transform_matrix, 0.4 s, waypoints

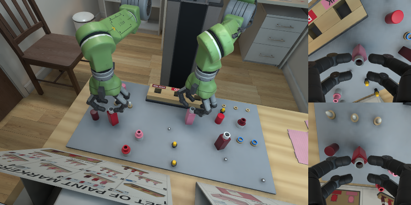R 557 -220 840, 0 0 -100, -15 99 0, 26, tips 18 -21 131, 18 21 130, -18 21 130, -18 -21 130. L 485 64 841, 0 0 -100, 54 84 0, 26, tips 18 21 130, 18 -21 130, -18 -21 130, -18 21 131. Base. Camera 913 -11 1326, -65 -11 -76, -21 98 4
right matrix: -0.989 -0.150 -0.001 0.557 -0.150 0.989 0.001 -0.220 0.001 0.002 -1.000 0.840; gripper: 0.026; thumb: 0.018 -0.021 0.131; index: 0.018 0.021 0.130; middle: -0.018 0.021 0.130; ring: -0.018 -0.021 0.130
left matrix: -0.839 0.544 0.002 0.485 0.544 0.839 0.003 0.064 0.000 0.004 -1.000 0.841; gripper: 0.026; thumb: 0.018 0.021 0.130; index: 0.018 -0.021 0.130; middle: -0.018 -0.021 0.130; ring: -0.018 0.021 0.131
base: 0.000 0.000 0.000

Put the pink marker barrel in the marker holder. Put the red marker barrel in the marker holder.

right matrix: -0.991 -0.134 -0.001 0.559 -0.134 0.991 -0.004 -0.221 0.001 -0.004 -1.000 0.808; gripper: 0.025; thumb: 0.018 -0.020 0.131; index: 0.018 0.020 0.130; middle: -0.018 0.020 0.130; ring: -0.018 -0.020 0.130
left matrix: -0.835 0.551 0.001 0.487 0.551 0.835 0.003 0.062 0.001 0.003 -1.000 0.809; gripper: 0.025; thumb: 0.018 0.020 0.130; index: 0.018 -0.019 0.131; middle: -0.018 -0.019 0.131; ring: -0.018 0.019 0.131
